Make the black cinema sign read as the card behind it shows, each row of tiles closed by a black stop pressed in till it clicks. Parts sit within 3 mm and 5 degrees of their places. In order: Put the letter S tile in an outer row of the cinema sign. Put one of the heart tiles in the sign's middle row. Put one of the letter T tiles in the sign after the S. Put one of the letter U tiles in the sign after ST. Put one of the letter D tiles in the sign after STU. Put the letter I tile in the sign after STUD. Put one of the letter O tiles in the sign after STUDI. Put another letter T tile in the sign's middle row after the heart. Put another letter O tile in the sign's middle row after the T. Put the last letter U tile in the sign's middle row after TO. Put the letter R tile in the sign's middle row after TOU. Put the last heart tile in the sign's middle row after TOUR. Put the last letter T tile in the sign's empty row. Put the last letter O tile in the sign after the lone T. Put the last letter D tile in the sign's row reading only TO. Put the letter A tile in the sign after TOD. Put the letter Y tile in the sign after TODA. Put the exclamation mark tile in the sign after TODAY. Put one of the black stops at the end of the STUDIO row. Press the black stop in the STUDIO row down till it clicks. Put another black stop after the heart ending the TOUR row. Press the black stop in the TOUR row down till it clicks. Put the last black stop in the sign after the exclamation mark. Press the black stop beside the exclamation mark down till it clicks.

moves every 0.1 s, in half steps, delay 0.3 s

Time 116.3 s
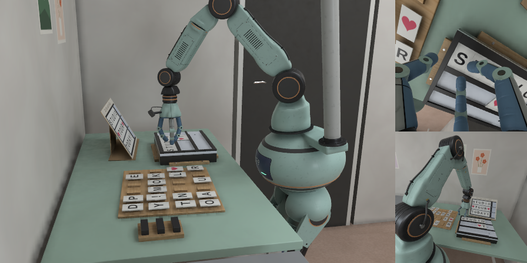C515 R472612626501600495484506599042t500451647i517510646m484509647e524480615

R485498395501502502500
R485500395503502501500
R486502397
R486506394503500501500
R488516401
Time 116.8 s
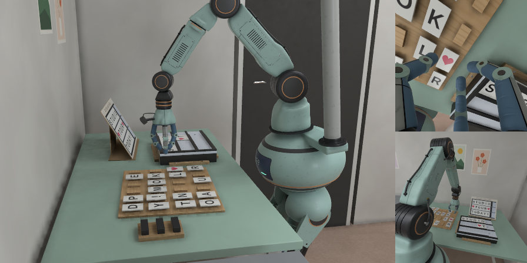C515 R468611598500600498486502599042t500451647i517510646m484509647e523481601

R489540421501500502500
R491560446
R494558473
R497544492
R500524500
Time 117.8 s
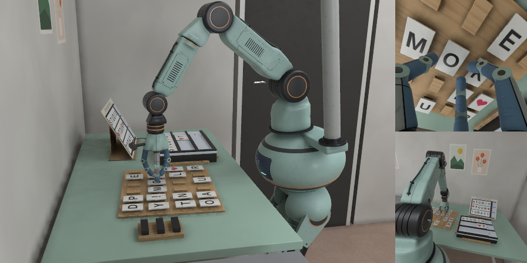C515 R465626571500600500486500599042t500451647i517510646m484509647e515493587

R499524498
R500520500
R500512500
R500504500
hold
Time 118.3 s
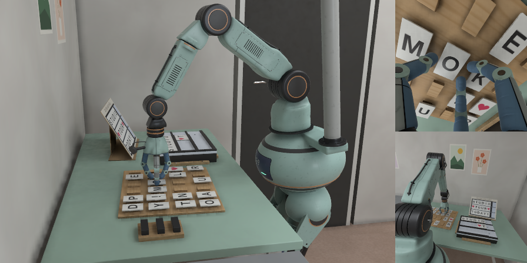C515 R464630571500600500487500599042t500451647i517510646m484509647e512496587

hold
Rt500507500
hold
Rt500506500
Rt500507499
Rt500508499m499500499
Rm498500499
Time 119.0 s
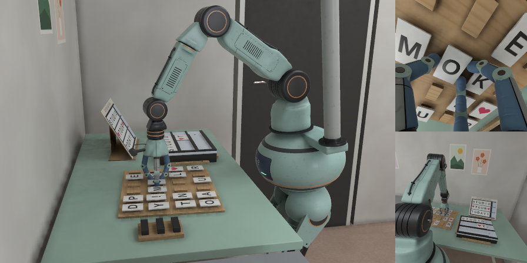C515 R464631571500600500487500599039t500456647i517510646m484509647e512496586

Rt500508498m498498499
Rt500508498m499496499
Ri500498500m500495500
hold
hold
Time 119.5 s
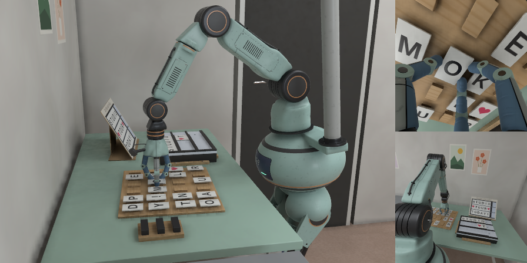C515 R464631571500600500487500599039t500460646i516512647m482512646e512496586

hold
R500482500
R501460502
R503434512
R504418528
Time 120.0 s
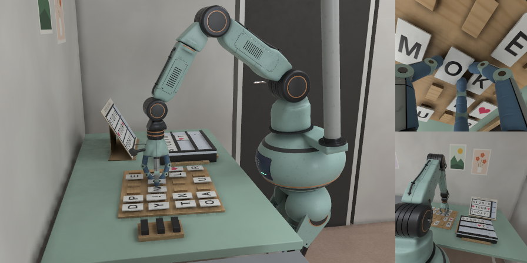C515 R464631571500600500487500599038t500460646i516513647m482511647e512496586

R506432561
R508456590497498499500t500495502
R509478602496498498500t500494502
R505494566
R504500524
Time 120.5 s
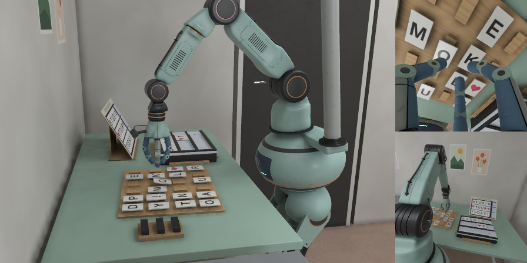C515 R465615577499600500487500599032t500466645i517510647m482507647e521485592

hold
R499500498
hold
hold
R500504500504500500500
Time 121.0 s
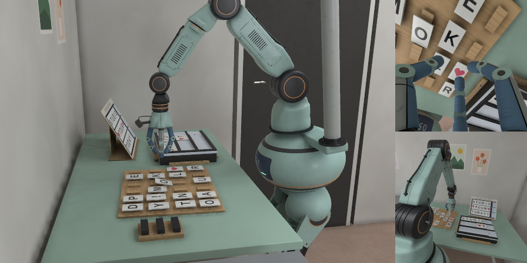C515 R467612591500600498486502599036t500461647i517510647m482507646e523482600

R498510501508500502500
R497516502516500502500
R497520502521500503500
R497522502522500505500
R497522502522500505500
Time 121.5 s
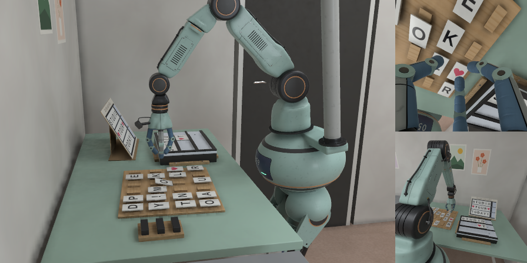C515 R466613592500600502486498599036t500461647i517510647m482507646e521483598

R497518502518502502500
R497512499513500501500
R500506500506500501500
hold
hold
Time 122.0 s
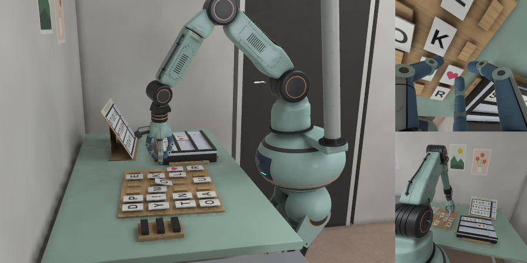C515 R465618593497598519486480597036t500461647i517510647m482507646e519486593

Rt500489500
Rt500476500
Rt500478500
Rt500474496
Rt500479496
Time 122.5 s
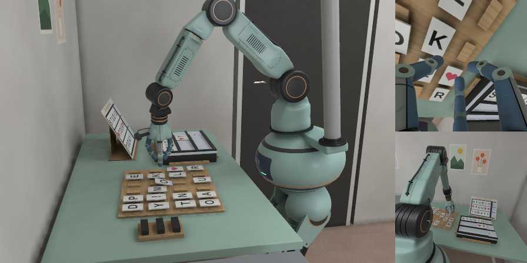C515 R465619593497598522487478597038t500458647i517510647m482507646e518487592

Rt500483496
Rt500489498
Rt500491498
Rt500492498
Rt500491497
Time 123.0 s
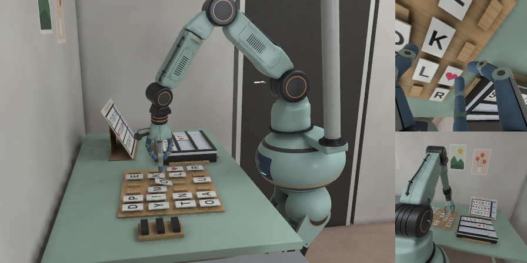C515 R465619593497598522487478597062t500421644i517510647m482507646e518487592

Rt500492497
Rt500492497
Rt500492496
R501508502t500492496
R501514502t500492495
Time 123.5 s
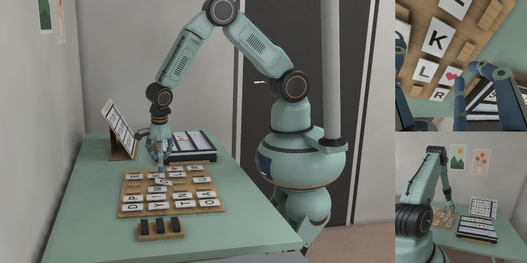C515 R465619593497598522487478597072t500407640i517510647m482507646e518487592

R500518500503500501500t500492495
R500518500
R500518500
R500518500
R500516500
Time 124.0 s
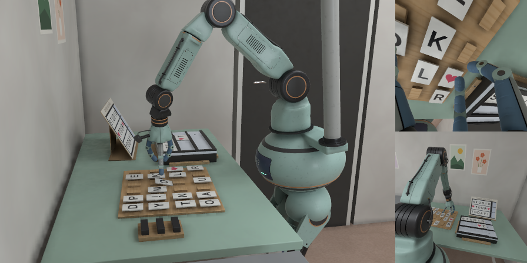C515 R465622593497597523487477596082t500392632i517510647m482507646e516489591

R500514500
R498512501
R497510499
R494506499
R492504498t500497498
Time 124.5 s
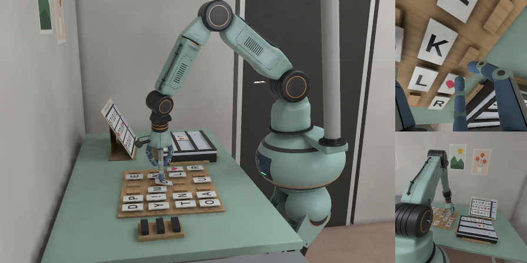C515 R465626593497597523487477596082t500391631i517510647m482507646e515491591

R490502499t500497497
R487500499t500497497
R489500498t500496496
R490500499t500498498
R490500499t500503503
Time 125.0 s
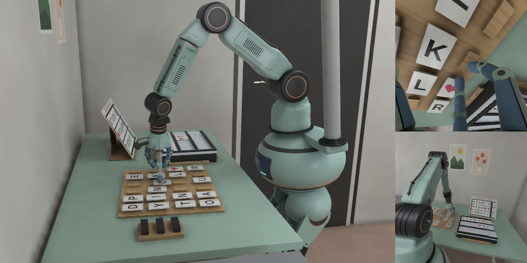C515 R464627593497597522486477596084t500388628i517510647m482507646e513493591

R490500499t500506506
hold
R497500499t500505504
hold
Rt500502502
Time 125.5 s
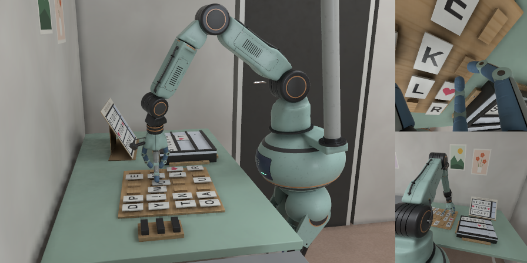C515 R461627593497597523487477596084t500388628i517510647m482507646e512494591

Rt500498499
Rt500500501
R500500500t500502501
R500486500t500500499
R500472500t500499499
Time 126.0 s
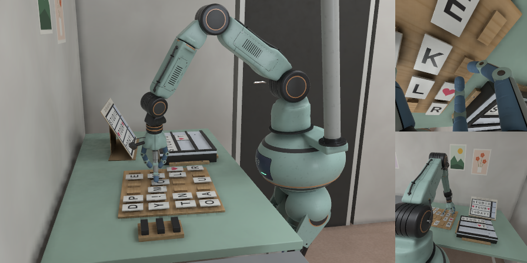C515 R461627593497597522487477597083t500390629i517510647m482507646e512494591

R500466500
R502468499t500500501
R500480500t500502502
Rt500503502
Rt500502502
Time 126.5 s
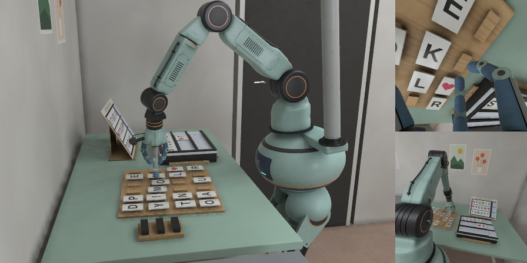C515 R461621593496597523487477596084t500389628i517510647m482507646e516490591

hold
Rt500522514i500499500m501503500
Rt500519512
Rt500521512
Rt500519507
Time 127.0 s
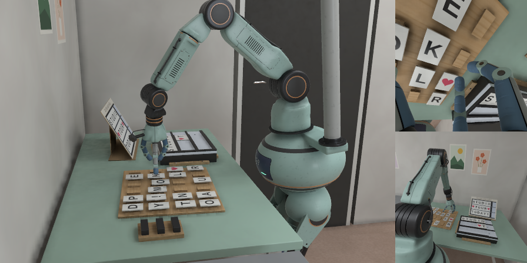C515 R461620593497597523487477596082t500391631i517510647m482507646e516490592

Rt500518505
Rt500514503
Rt500514501
Rt500514500
Rt500513499
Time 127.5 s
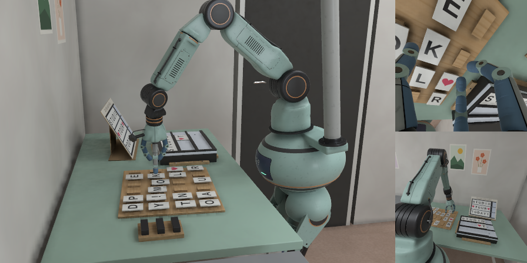C515 R461620593497597523487477596058t500427649i517509647m483510646e516490592

Rt500512498
Rt500509498
Rt500506498
hold
R501500497
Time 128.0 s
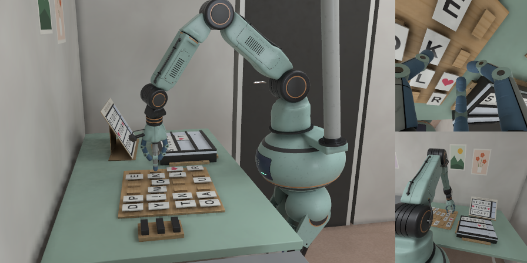C515 R461620593497597523487477596045t500447648i517509647m483510646e516490592

R505500485494500499500
R509502473492500498500
R513502461487500499500
R516504451484500498500
R518504448482500498500
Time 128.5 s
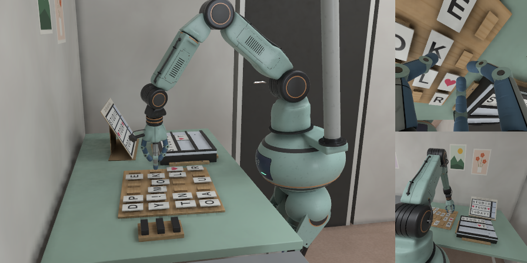C515 R461620590497598521487479597042t500451646i517509647m483510646e516490591

R517504446482500498500
R515506450482500498500
R514514455483500496500
R509524470489500498500
R505528485
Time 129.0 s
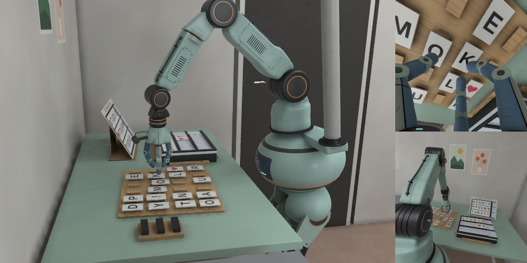C515 R466621575499600505486495599042t500451646i517509647m483510646e518489589

R502518496
hold
hold
hold
R500510500
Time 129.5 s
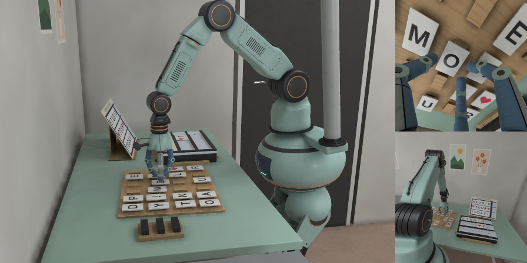C515 R468626571500600500486500599042t500451646i517509647m483510646e516491587

R502522499
R502524499
R500520500
R500512500
hold
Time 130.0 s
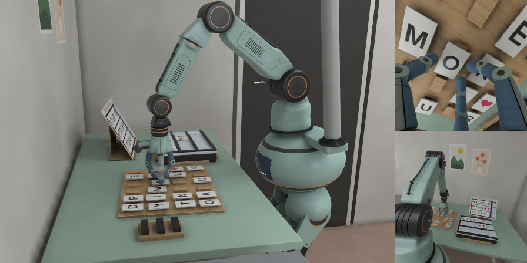C515 R468629571500600500486500599042t500451646i517509647m483510646e514493587

R500500500
hold
hold
R501502502500498500500
R503504501
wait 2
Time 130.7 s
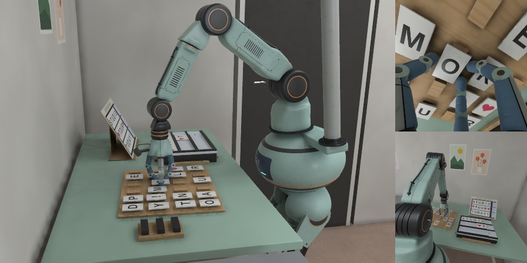C515 R468631571500600500486500599042t500451646i517509647m483510646e513494586

hold
Rt500506500
hold
Rt500506500
Rt500506500
Rt500506500m500499500
Rt500506499m500498500
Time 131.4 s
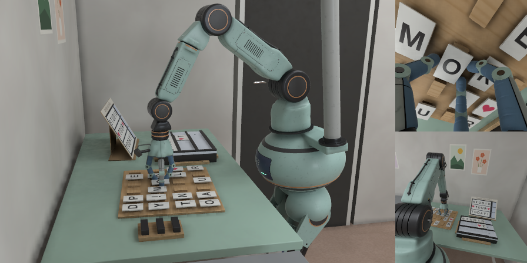C515 R468631571500600500485500599039t500456647i517510647m483510647e513495586

Rt500507499i499498499m500497500
Rt500508499i499497499m500496500
Ri499495499m500495500
Rt500508499i499495499
hold
hold
